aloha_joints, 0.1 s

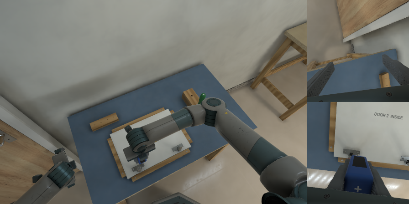R joints 65 2 -87 104 -113 98 93, 432 117 159, -1 0 -100, 12 -99 0, 42. L joints 46 75 -70 128 -142 76 -22, 513 458 175, 43 21 -88, 88 9 46, 128. Torso joints 870. Base. Camera 187 144 1086, 49 -17 -85, -32 -95 1
[0.810, 1.314, -1.218, 2.242, -2.474, 1.322, -0.383, 1.00, 1.142, 0.031, -1.523, 1.817, -1.975, 1.703, 1.625, 0.33, 0.870, 0.000, 0.000, 0.000]

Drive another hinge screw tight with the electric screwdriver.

[0.811, 1.313, -1.218, 2.241, -2.472, 1.322, -0.384, 1.00, 1.134, 0.035, -1.531, 1.817, -1.991, 1.691, 1.625, 0.25, 0.869, 0.000, 0.000, 0.000]
